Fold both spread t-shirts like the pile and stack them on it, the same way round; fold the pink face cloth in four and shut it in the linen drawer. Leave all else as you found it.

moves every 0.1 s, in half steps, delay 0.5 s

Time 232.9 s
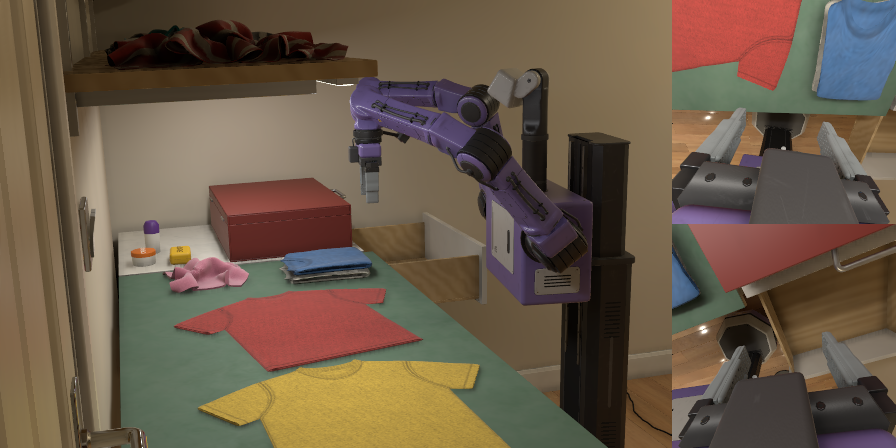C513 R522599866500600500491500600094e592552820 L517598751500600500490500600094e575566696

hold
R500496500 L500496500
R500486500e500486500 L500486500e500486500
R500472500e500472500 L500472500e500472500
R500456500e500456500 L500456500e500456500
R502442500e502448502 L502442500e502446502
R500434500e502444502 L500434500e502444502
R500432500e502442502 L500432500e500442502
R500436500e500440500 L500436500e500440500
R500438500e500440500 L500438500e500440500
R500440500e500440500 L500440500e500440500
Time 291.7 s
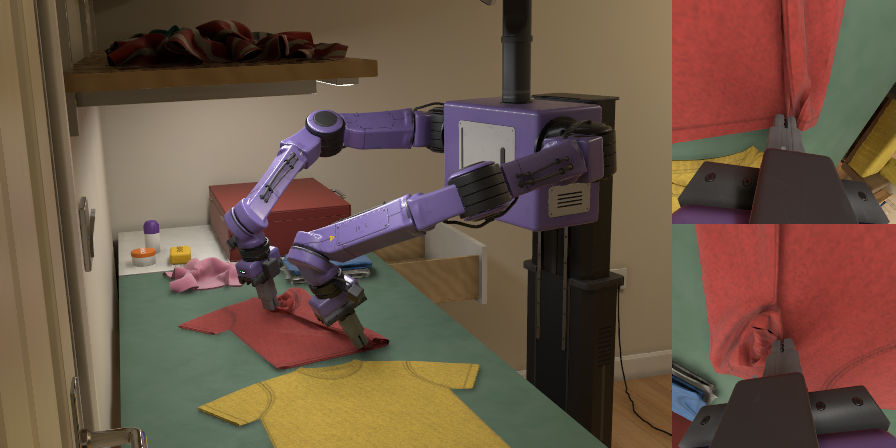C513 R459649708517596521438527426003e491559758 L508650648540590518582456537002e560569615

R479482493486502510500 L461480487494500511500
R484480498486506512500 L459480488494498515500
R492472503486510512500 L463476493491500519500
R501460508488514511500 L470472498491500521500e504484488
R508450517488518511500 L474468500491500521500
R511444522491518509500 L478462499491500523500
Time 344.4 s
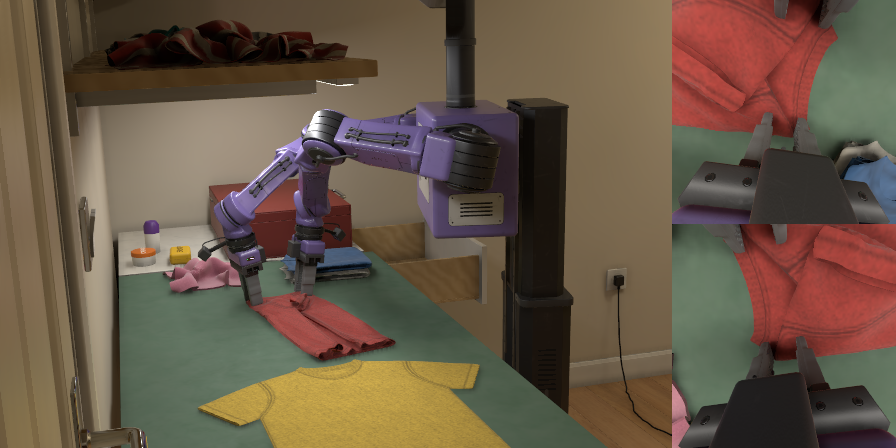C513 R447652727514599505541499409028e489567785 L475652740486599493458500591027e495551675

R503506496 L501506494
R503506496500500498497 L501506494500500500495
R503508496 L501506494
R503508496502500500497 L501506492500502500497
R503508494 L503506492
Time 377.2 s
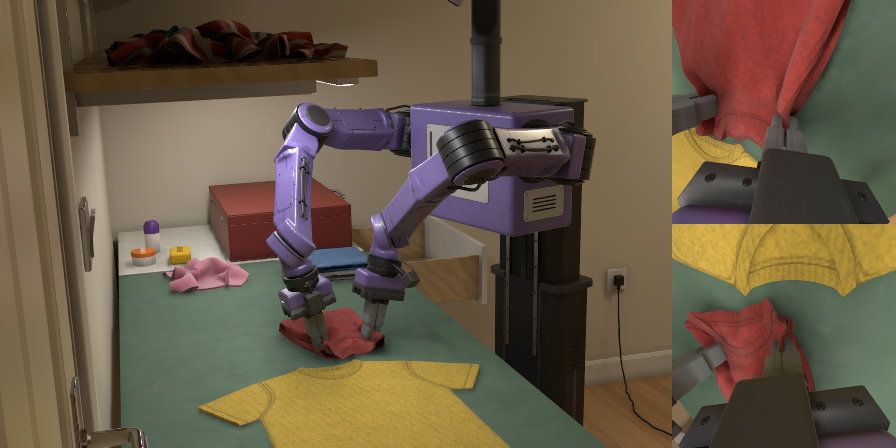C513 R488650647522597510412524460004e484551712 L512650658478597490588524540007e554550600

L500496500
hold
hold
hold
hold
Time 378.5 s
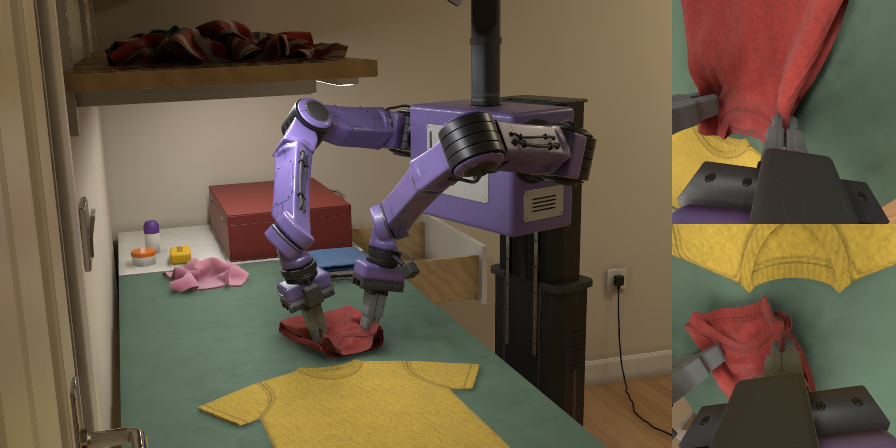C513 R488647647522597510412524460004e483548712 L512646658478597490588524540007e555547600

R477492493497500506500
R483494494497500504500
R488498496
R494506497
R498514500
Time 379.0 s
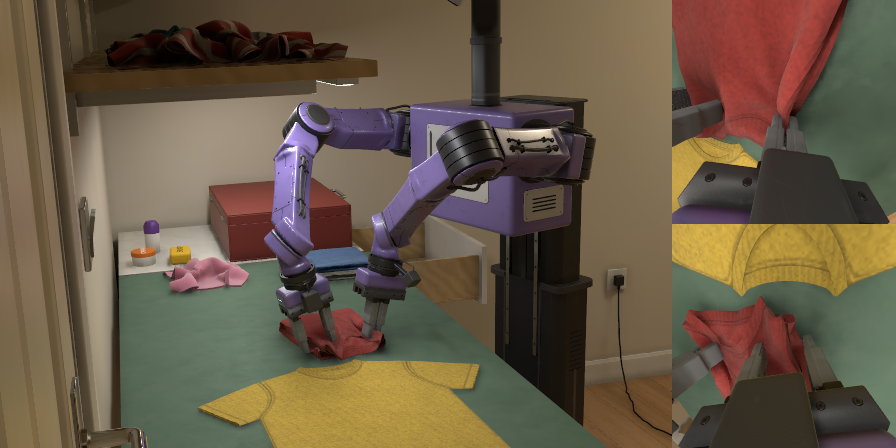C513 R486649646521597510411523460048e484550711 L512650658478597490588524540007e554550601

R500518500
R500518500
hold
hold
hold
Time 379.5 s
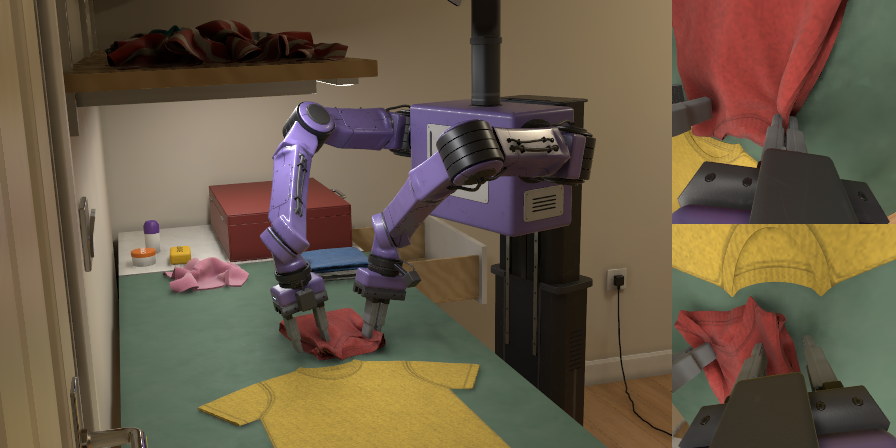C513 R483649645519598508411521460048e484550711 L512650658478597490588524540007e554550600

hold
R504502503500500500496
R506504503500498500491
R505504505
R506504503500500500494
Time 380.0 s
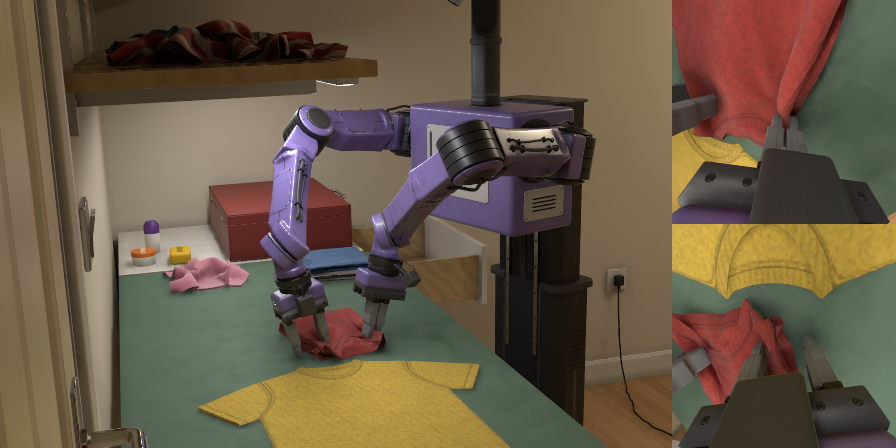C513 R483651645519598508411521460048e484552711 L512650658478597490588524540007e554550600

R506504503
R506504503500500500494
R506504503
R506504503500500500492
R506504503
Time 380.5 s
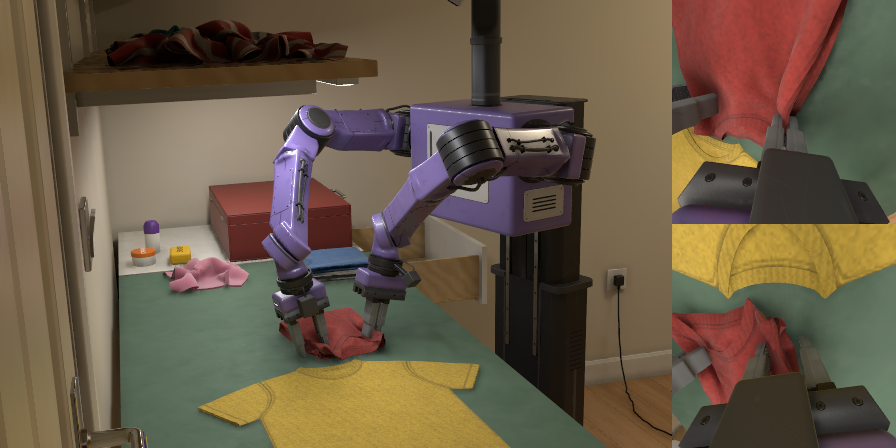C513 R484652646519598508411521459034e484552711 L512650658478597490588524540007e554550600

R506504503500500500495
R506506503
R506506503500500500493
R505506505
R505508505500500502497
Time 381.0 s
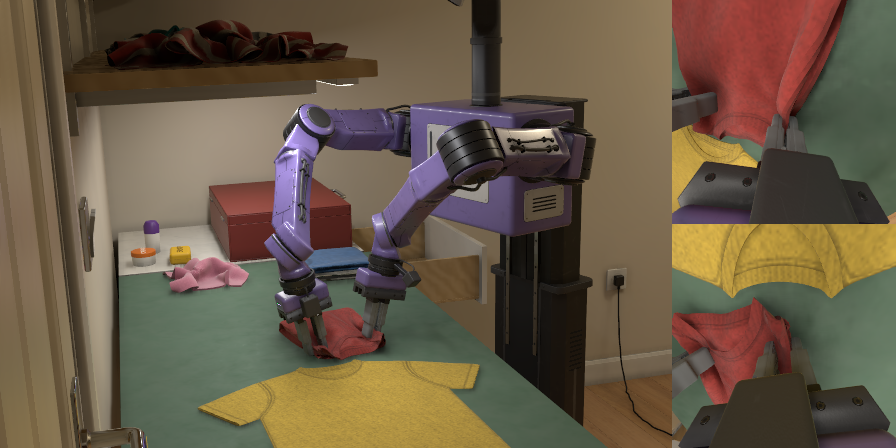C513 R485652646519598508411521460020e484552711 L513650658478597490588524540007e554550600

R505508505
R508510503
R509510505
hold
R509510505502500498500
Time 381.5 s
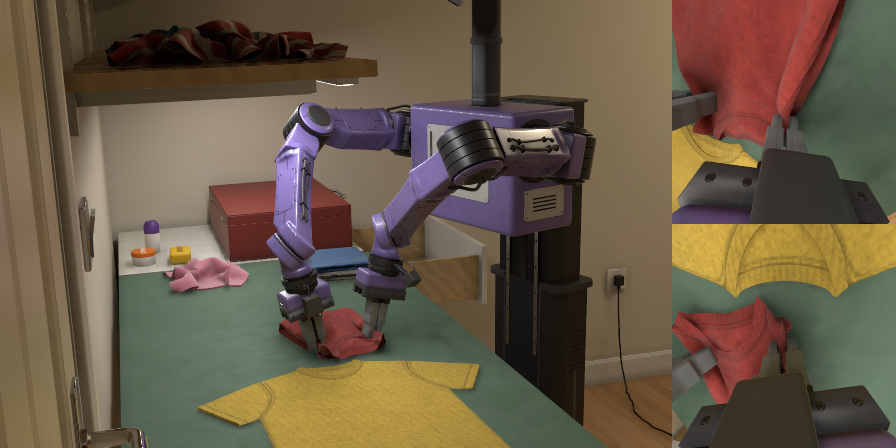C513 R486652647519598508411521460008e484551711 L513650658478597490588524540007e554550601

R508510503
hold
hold
hold
R505490505503498496500 L498482502
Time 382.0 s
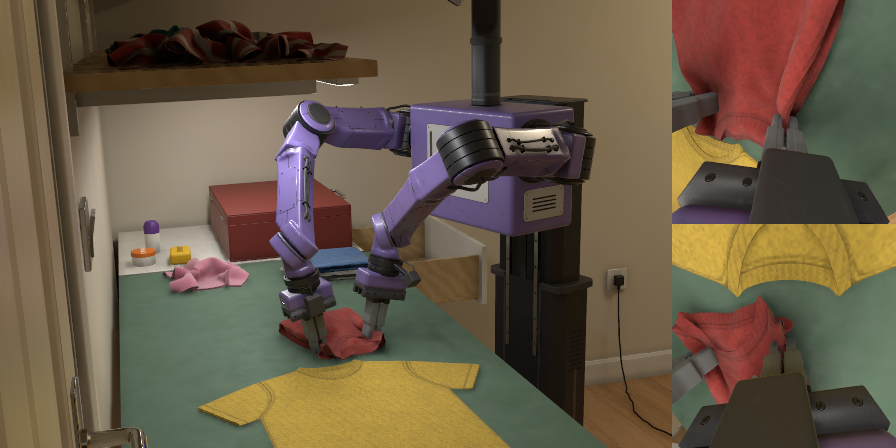C513 R487652647518598508411520460007e484550711 L513650658478597490588524540007e554550601

R503470505503498494500e494490511 L497464504
R501450506503498494500e492480517 L495446507502500500500
R497434508503500494500 L494436511
R494428513503500494500 L494432515
R492426517 L493430521
R487424522 L489430525e502460514
R486428526 L486432528e500464516
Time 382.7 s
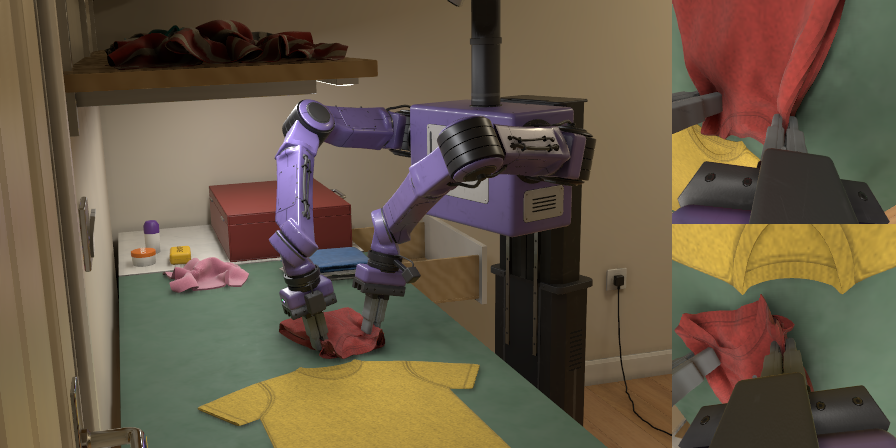C513 R488649648520598509411522460007e484549712 L512647659478597490588524540007e554549601

R491446521 L489450523e498476512
hold
hold
hold
R500500500 L500500500
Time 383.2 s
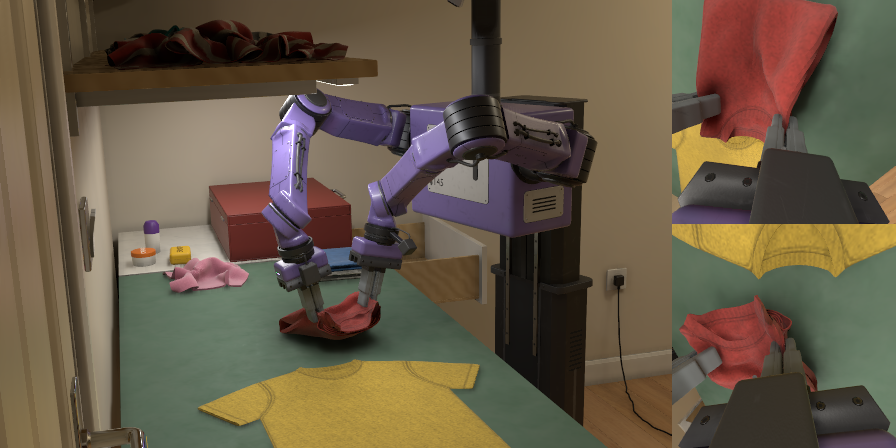C513 R486635651522597510412524460006e482542717 L511634662478597491588524540007e556540602

hold
R500500502
hold
hold
hold
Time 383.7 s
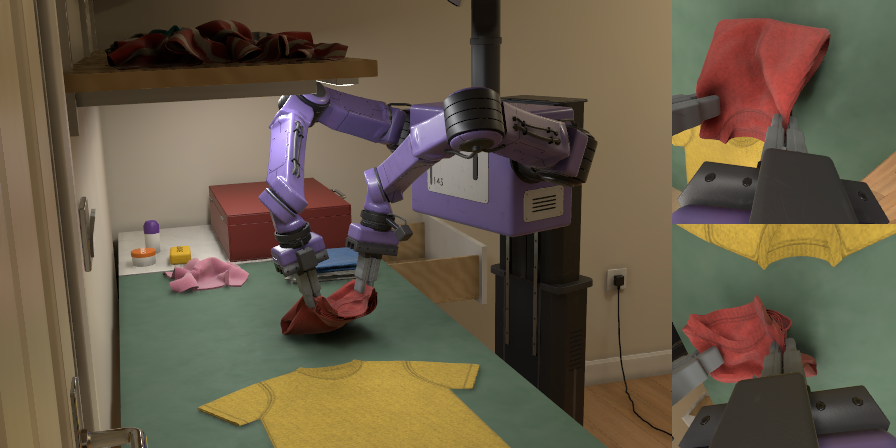C513 R485630653523597510412525460006e482537720 L509629664478597491588524540007e556537603

hold
hold
hold
hold
hold
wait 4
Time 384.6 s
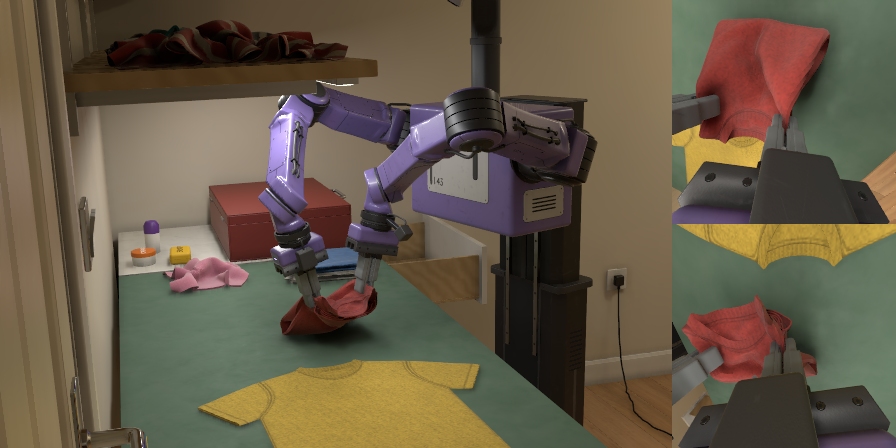C513 R485630653523597510412525460006e482537720 L509629665478597491588524540007e556537603

R492472513 L496476514
R485444524 L492454527498502500500
R479426535500500502500 L487436537
R480422540 L484432540e494466527
R480426540 L484432540500500500500e494470527
R483430538 L485434538e497472524
R481434538 L485438538e496472528
R483438538 L483440538e494474531
R483442538 L485444538e494476529
R485448536 L485450534
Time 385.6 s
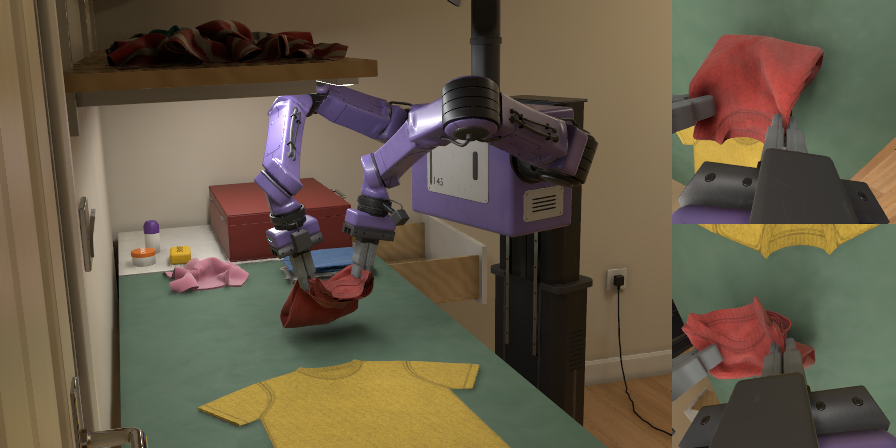C513 R482621657522597510412524460006e482530726 L508621669478597490589524539007e555532607

R490464525 L491466523
R494480513
L497492504
hold
hold
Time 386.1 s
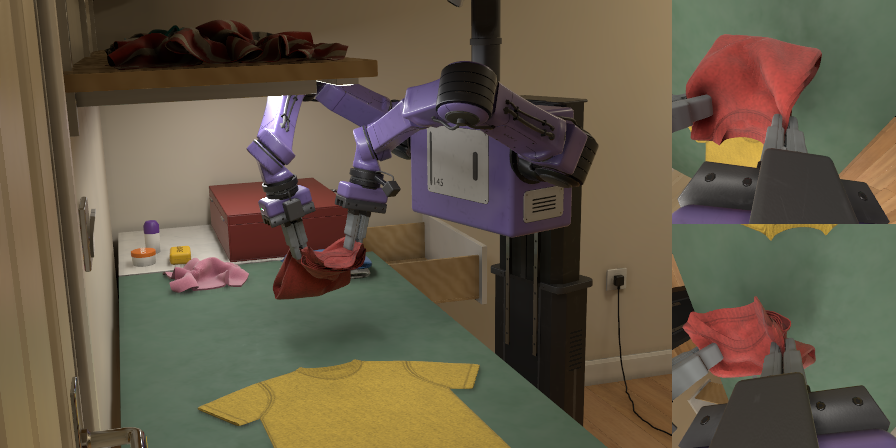C513 R479607665522597510412524460006e482523736 L505608677478597490589524540007e554527612

hold
hold
hold
B499500494
B497500484
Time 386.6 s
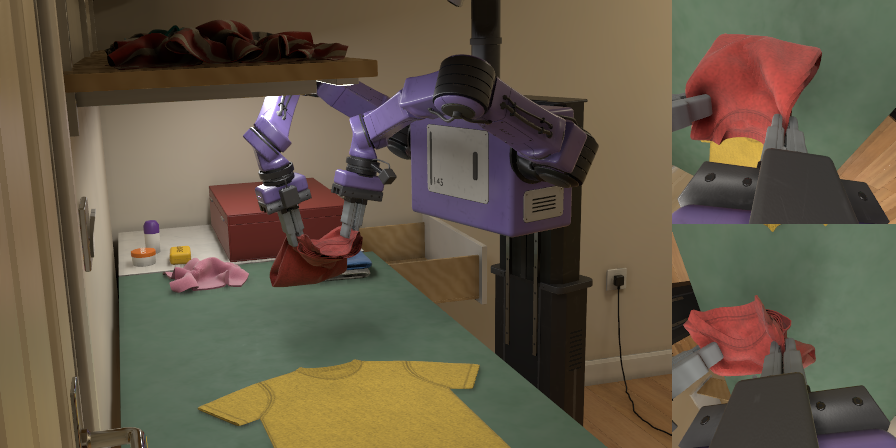C513 R478603668522597510412524460006e482521739 L503604680478597490589524540007e554525615

B495500471
B493500459
R501498506 B491500449
L501500504 B489501440
B488501433
R500500502 B487501428
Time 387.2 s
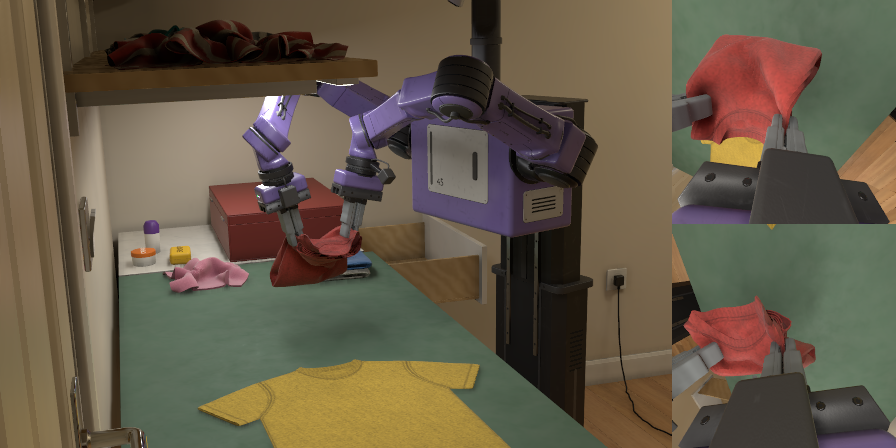C513 R477603670522597510411524461006e483521742 L503604681478597491589524538007e552525616

R500500502500502500500 L500498502 B486501424
B486501421
B486501420
B486501422
B486501425
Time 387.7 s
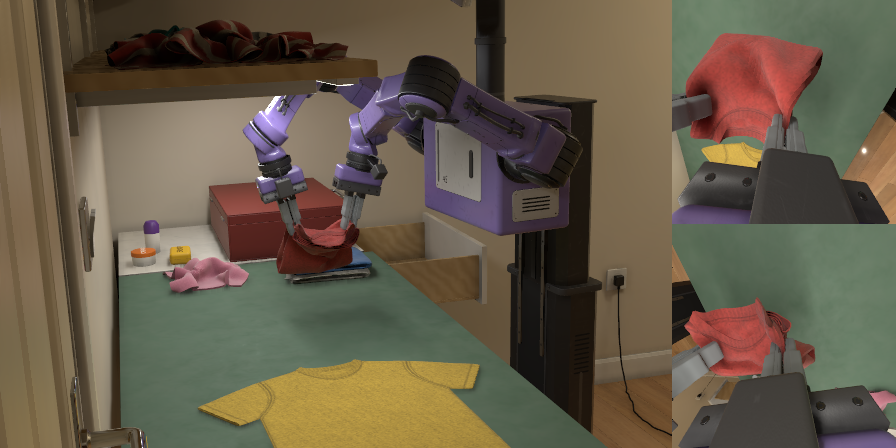C513 R476603695524597506405524480006e496521764 L503604701476597495595524520007e539525627

B487501431
B489501438
L500500498 B491501446
B492501455
R498500498 B494500466
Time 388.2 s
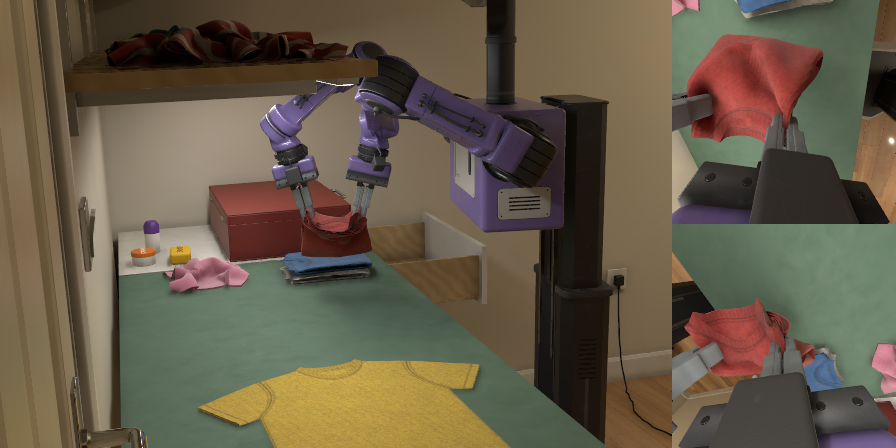C513 R484603735524597498404524511006e527521796 L512604732476597503596524489007e521525652

B496500478
R499500496 L499500496 B498500490
R497500495500498500500
R499500496
hold
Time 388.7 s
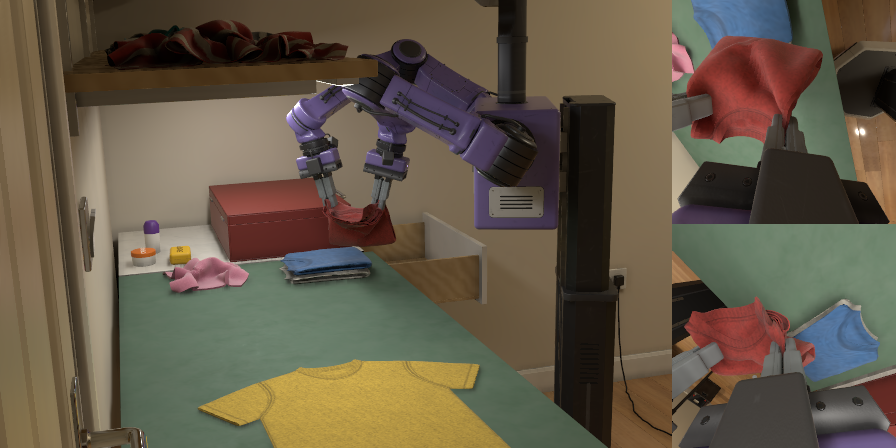C513 R495603757523597493408524529006e546521807 L522604749477597507593524471007e516525666

hold
hold
hold
hold
R494502513500510500500 L491500505500510500500
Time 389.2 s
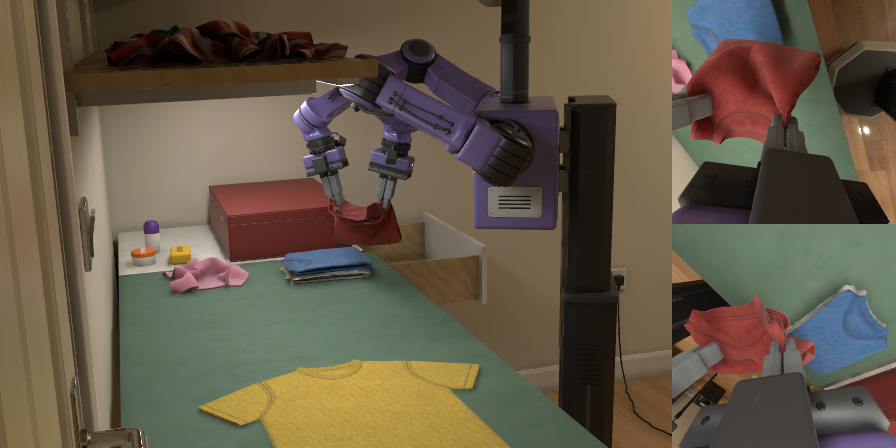C513 R497603761523597492409524532006e550521809 L524604751477597508591524467007e515525670

R490502529500518500500 L482498514500518500500
R486502542500526500500 L475498521500526500500
R485504550500530500500 L470498524500530500500
R482504554500534500500 L468500526500532500500
R482504554500536500500 L466500526500534500500e482538498
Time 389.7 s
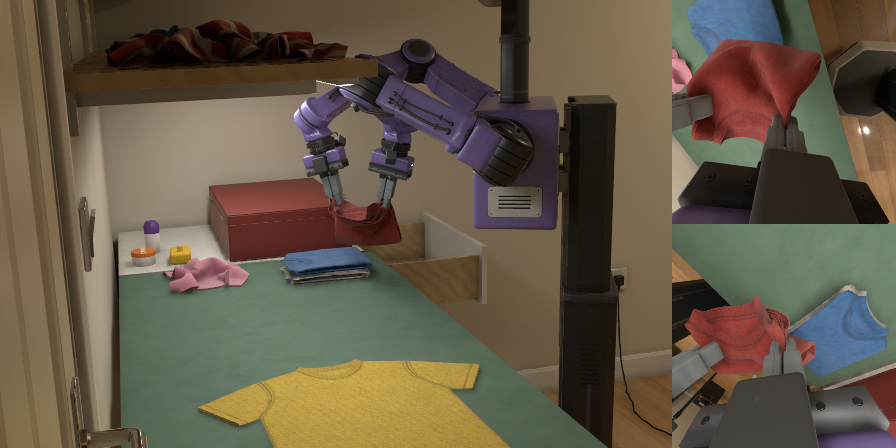C513 R497603761523597492408524532006e550521809 L524604751477597508591524467007e515525670

R484502556500538500500 L464500527502536500500e480542497
R484502558500538500500 L462500529502538500500e482542500
R484502560500538500500 L459502531502538502500e484540502
R483502562502538500500 L457502530500540502500e487540506
R486502561502538500500 L457504532500540502500e487544508
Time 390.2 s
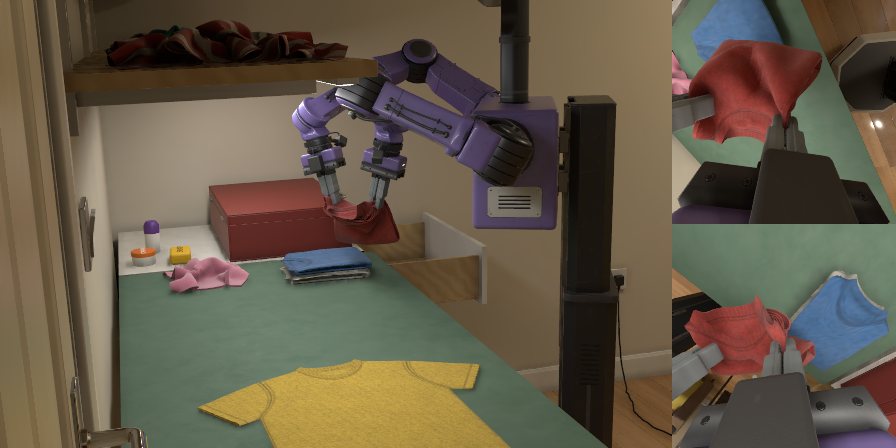C513 R495604769521597488416524549006e553521813 L519604755479597512584524451007e512530669

R486502561502540500500 L457502532500540500500
R486502559500540500500 L457502534500538500500
R486502557500540500500 L457502534502538500500
R488502555500538500500 L457502534502538500500
R489502553500536500500 L457502534502536500500
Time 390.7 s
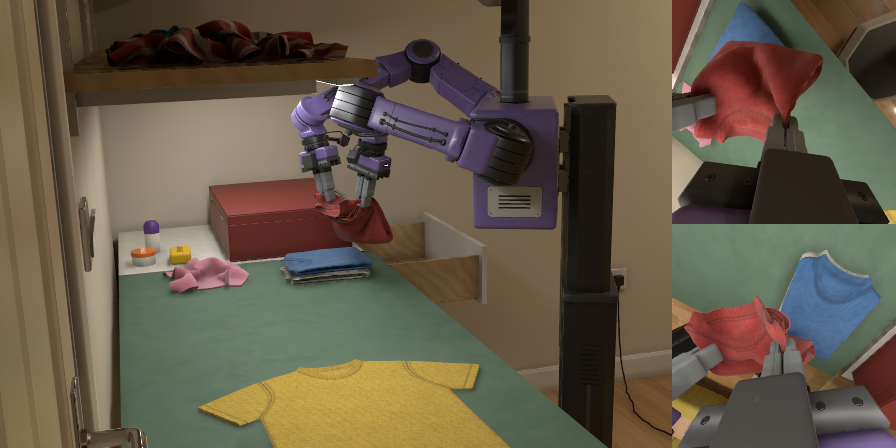C513 R492604780518597483430524567006e555521817 L512604761483597517570524433007e510537669

R489502549500536500500 L459502533500536500500
R489502547500534500500 L461502533500534502500
R492500545500532500500e514506518 L463502531500532502500e502532529
R493500539502530500500 L466502530502528502500
R496500528 L475500521502520500500
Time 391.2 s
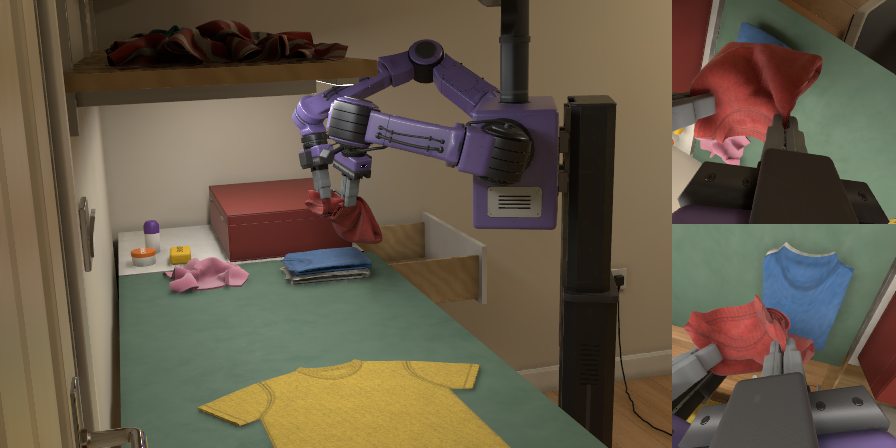C513 R489605791513597479450524583006e558522821 L503605768488597521550524416007e508544672

R498500516500512500500
hold
hold
L500500500
hold
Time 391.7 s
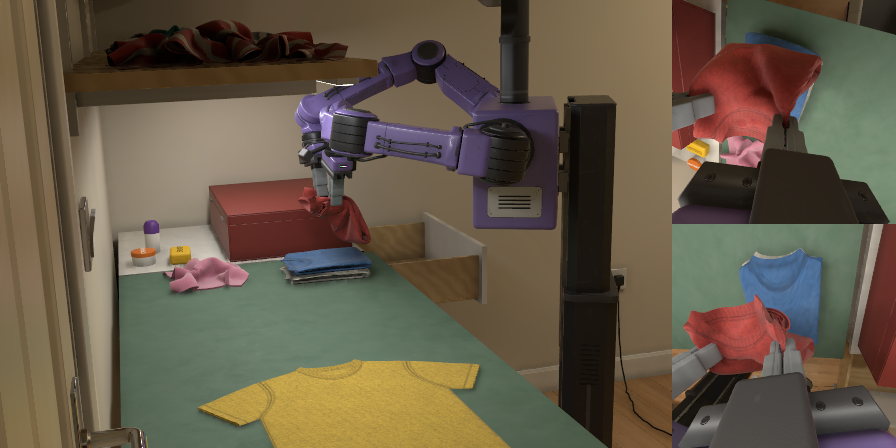C513 R487605801507597477471524593006e561523824 L495605774493597523529524407007e508550678

hold
hold
hold
hold
hold
hold
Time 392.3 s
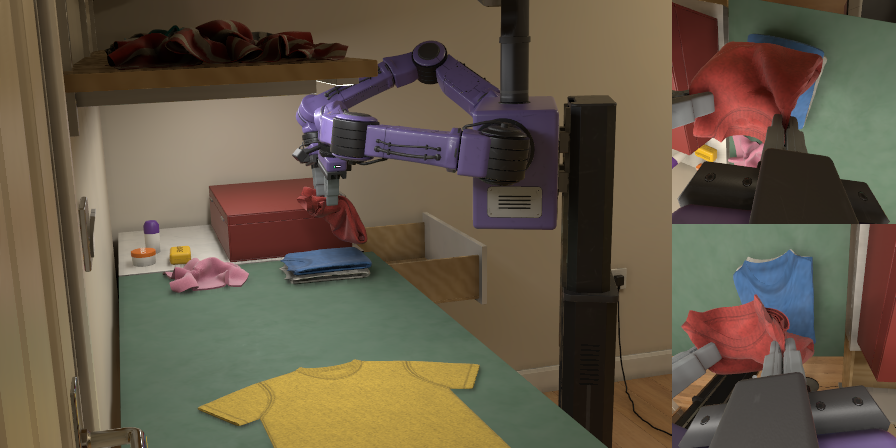C513 R487605803506597476476525594006e561523825 L493605776494597523525524406007e508552679

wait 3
R506510499 L508510501
R512522500 L514522502
R518534502 L518534502
R518540502502500502500 L516540502
R512546504 L512544502
R506548501 L506548501e498528500
R500550500 L502550500500502500500
R496550497 L496550497
R486546496 L486546496
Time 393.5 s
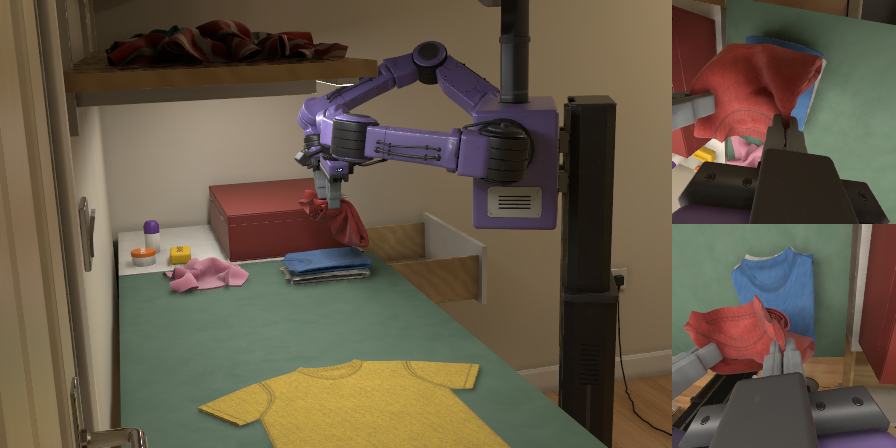C513 R488608803506597476476524594006e562523825 L495608776494597524525524406007e508553679

R477542493 L477542493
R465538491500500500500 L465538489
R457536488 L458538486
R455538488 L456538486
R459540488 L459540488e500530498
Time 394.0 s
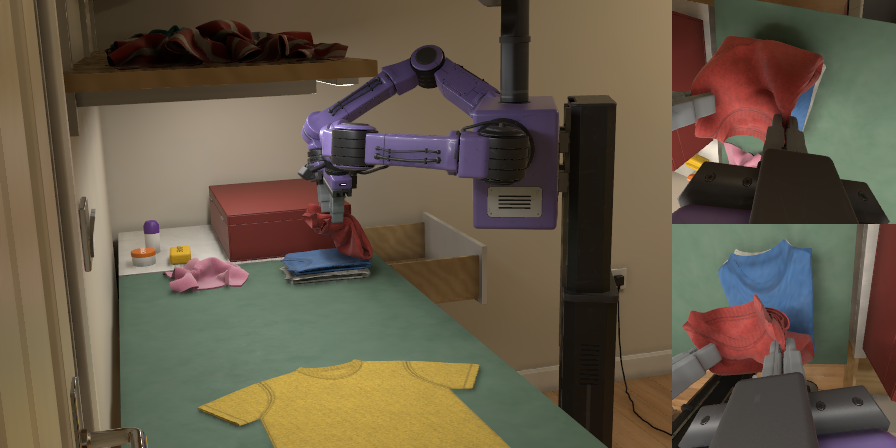C513 R489617803506597477475524594006e560526826 L496617776494597523524524406007e508558680

R463540491 L463542489e500532498
R467542493 L467542489e502532500
R471542494e472544486 L471542490
R473542494 L473542492
R477544495 L477544493
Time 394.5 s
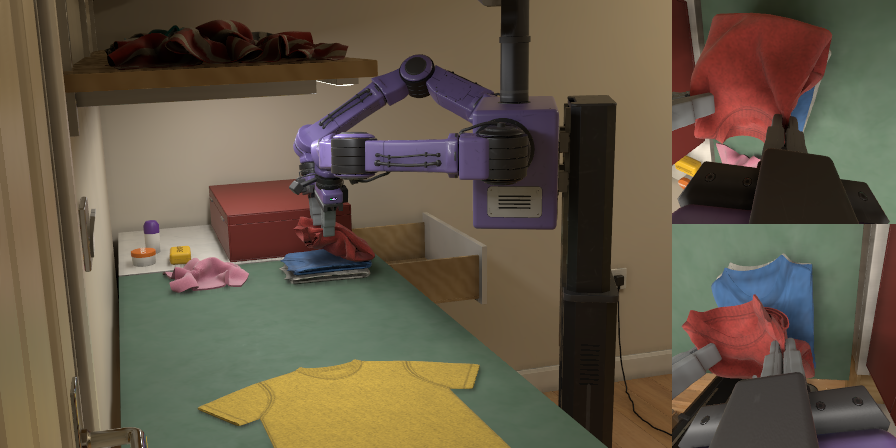C513 R483625802506597477476524594006e553532823 L490625774494597523524524406007e508562679

R478542495 L479542493
R480540495 L481540493
R482536496 L485536494
R488526496 L489528494
hold
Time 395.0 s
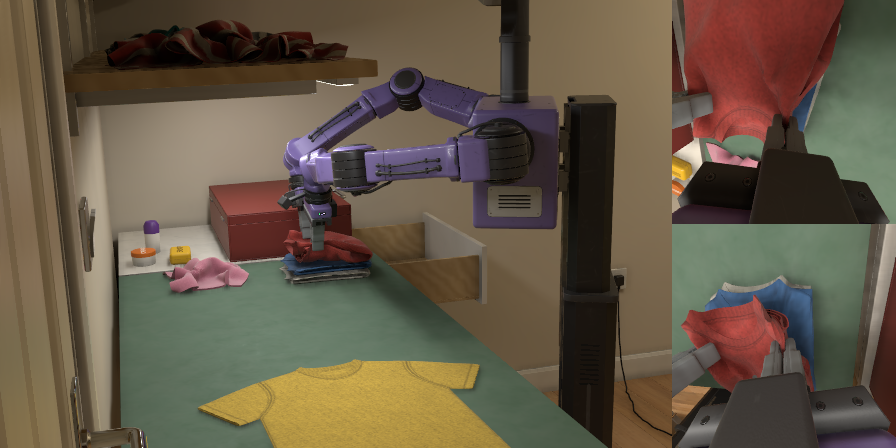C513 R476634800506597477476524594006e546540819 L483634772494597523524524406007e508568679

R498512500
hold
hold
hold
hold
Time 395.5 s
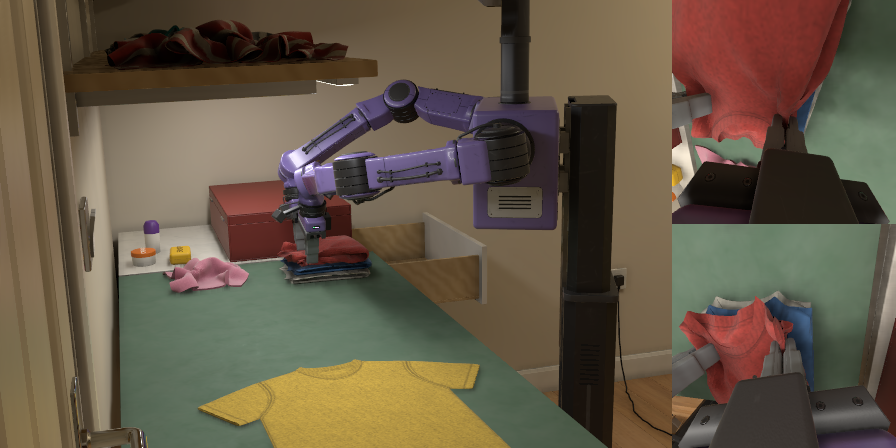C513 R472641799506597477476524594006e542547816 L480641771494597524524524406007e509572680

R498508502 L496508499
R500506502500500498510 L498506498498498500509
R499506506 L499506494
R498504512500500500512 L501504490498500500515
R498502516502500500500 L504502484498500500500
R497502520504500501500 L507502481496500499500
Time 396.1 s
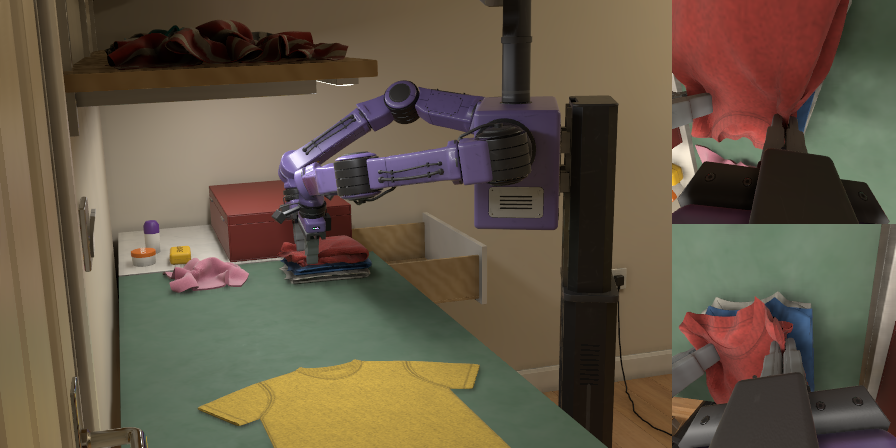C513 R472641799505597477476524594006e542548816 L480641771494597524524525406007e509572680

R494504525508500501500 L507502477492500499500
R494504527510500503500 L506502473488500498500
R492504531512500504500 L506502469486500496500
R491502535514500504500 L509502467486500496503
R491502537514500504500 L509502467486500496500
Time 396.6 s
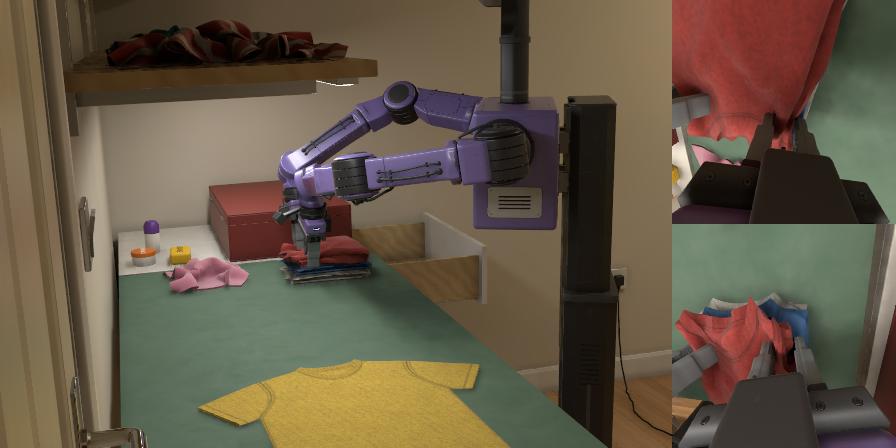C513 R472641801506597477476524594029e542548816 L480642770494597523524524406028e508572678

R491502535514500504500 L508502469486500496500
R492498529514500504500 L506500469486500496500e499498494
R493490523514500504500 L508494473486500496500
R498472518514500504500 L509476481486500496500
R500450512514500504500 L508454489486500496500
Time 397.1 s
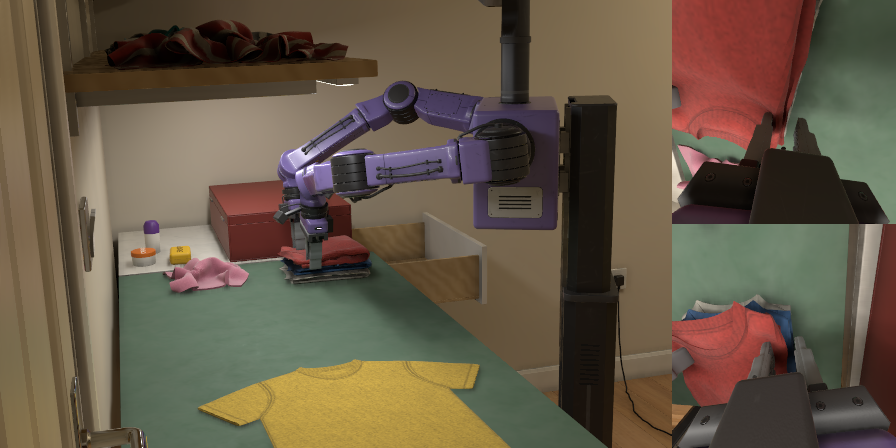C513 R470642807504599484475516595029e542547816 L482641764495599516524517404031e507569676

R505422507514500504500 L511424495484500496500
R509406505516500504500 L510406499484500496500e503448521
R508424501 L510422501
R506454501
R502484500
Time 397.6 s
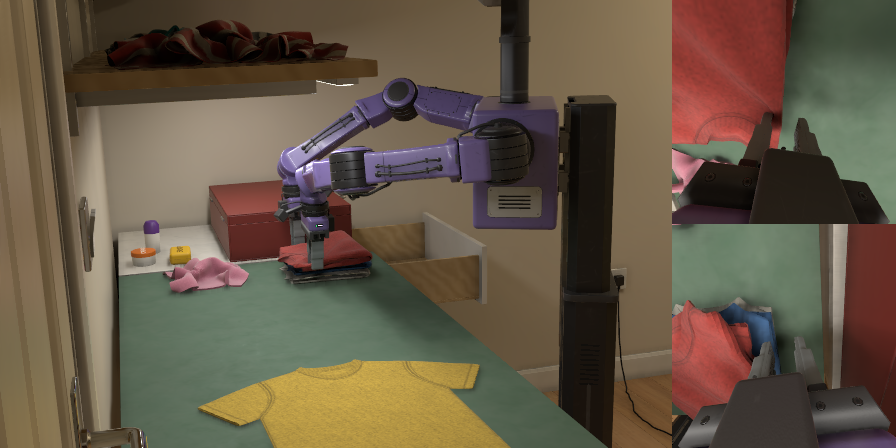C513 R469638812501600493475507597028e543544815 L483639759498600507525508403031e507567676

hold
hold
hold
hold
hold
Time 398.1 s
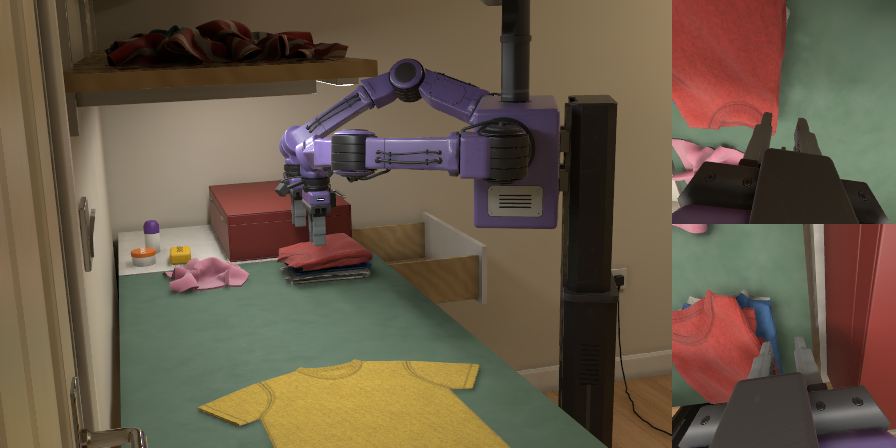C513 R471626812499600500475500597028e546533814 L485626759499600501525501403031e507560678

R499508478498500498500e497508495
R500518456496502497500e491512491
R500532439492502497500
R499542437492502497500
R498552445492500497500
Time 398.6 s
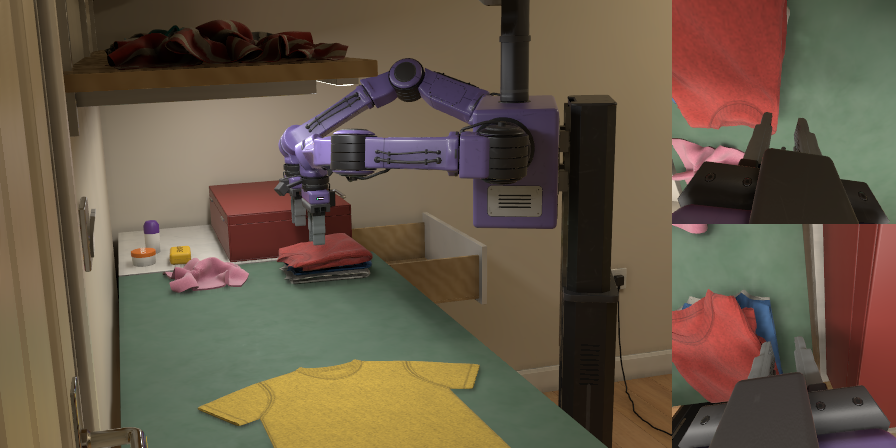C513 R471626813499600500475500597028e546533814 L484626759499600500525501403031e507560679

R496556457492500497500
R496544473
hold
hold
hold
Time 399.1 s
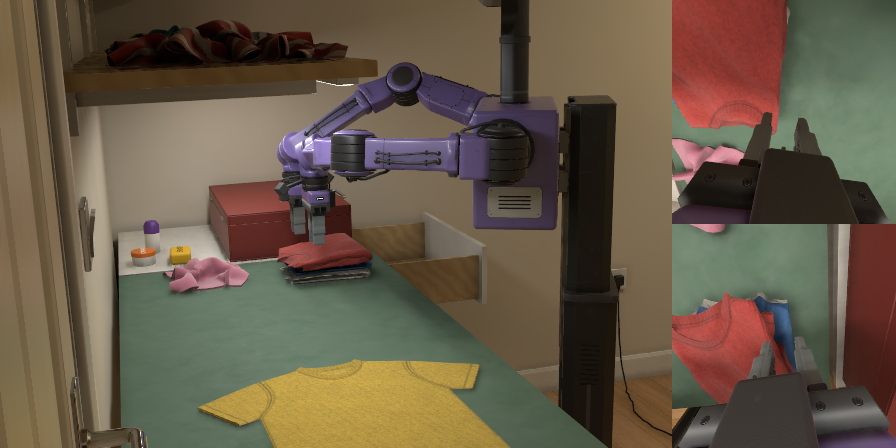C513 R470631804501600496476504597028e544536812 L484626759499600500525501403031e507560679

hold
hold
R500502500
R500508500500500502500
R500512500
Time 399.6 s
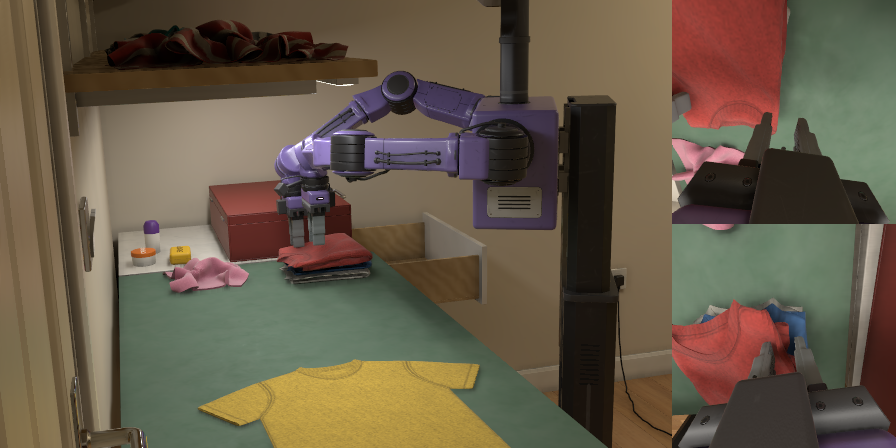C513 R470637800502600494476507597028e541541810 L484626759499600500525500403031e507560679

R500514500500498502500
R500516500
R500514500
R500514500
R500512500
R500512500
R500498500
